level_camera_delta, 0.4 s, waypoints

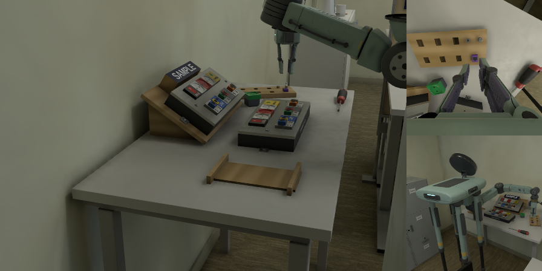R 294 360 1648, 0 100 -1, 100 0 2, 20. Base. Camera 464, -1 35 94, 100 1 0

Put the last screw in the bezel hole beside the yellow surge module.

R513524554501466501500 B500500500
